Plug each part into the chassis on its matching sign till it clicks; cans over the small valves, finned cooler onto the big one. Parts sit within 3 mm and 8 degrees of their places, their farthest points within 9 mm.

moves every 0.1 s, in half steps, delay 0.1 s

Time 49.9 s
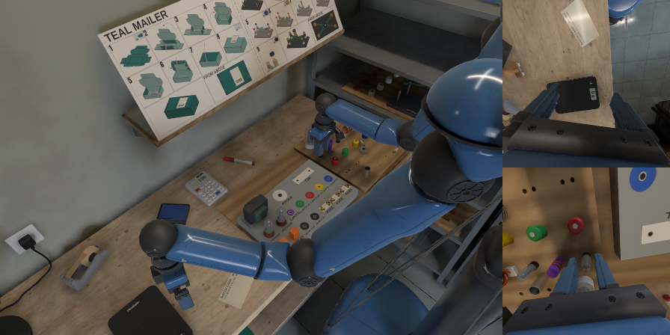C547 R548758504500600500429500430033e606689450 L440715345500600500541500409094e516680343

R500510500
hold
hold
R500500500500500500474
hold
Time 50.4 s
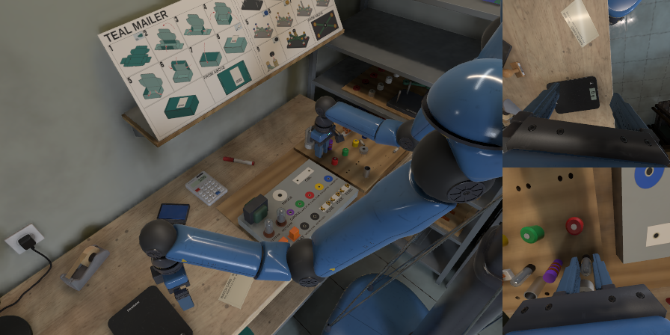C547 R548759504500600500429500430017e606689450 L440715345500600500541500409094e516680343

hold
hold
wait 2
R500486500
R500472496
R497456484
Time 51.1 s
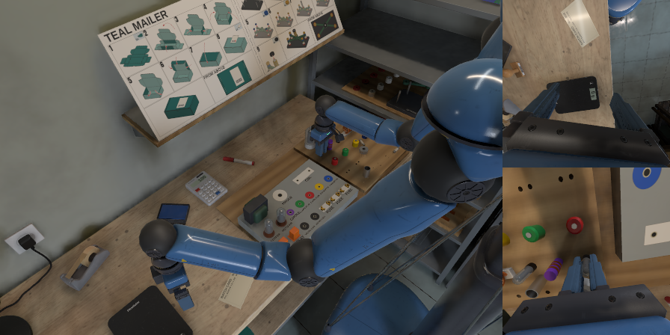C547 R548756504500600500429500430016e606689449 L440715345500600500541500409094e516680343

R491446467
R483446440
R477454414
R473464395
R469474385
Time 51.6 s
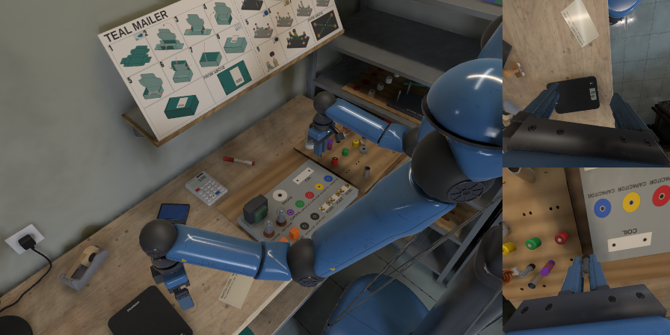C547 R543743485500600501429501430016e609692441 L440715345500600500541500409094e516680343

R468482381
R468488379
R468496379
R466498379
R466502379
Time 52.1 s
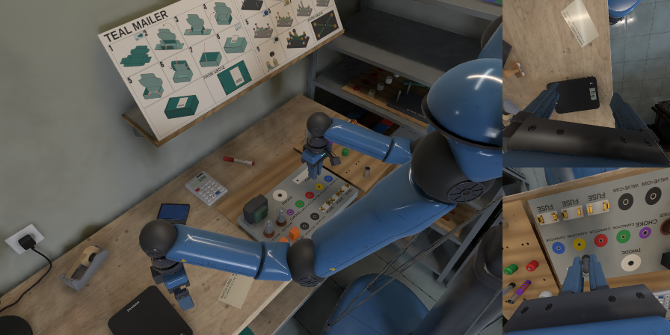C547 R534740452501600501429501430016e611693433 L440715345500600500541500409094e516680343

R466506381
R467510385
R469514393
R475518412
R482518432
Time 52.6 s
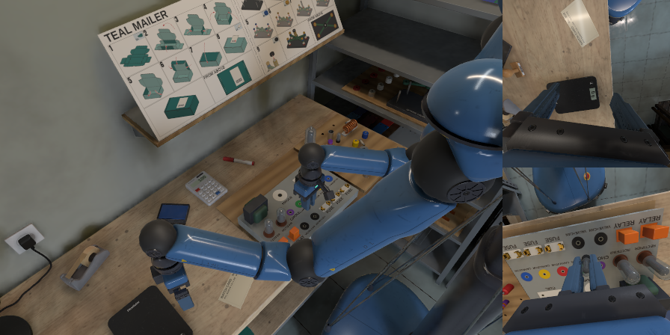C547 R526743422501600501429501430016e605692427 L440715345500600500541500409094e516680343

R489518459
R494516481
R497510492
hold
hold
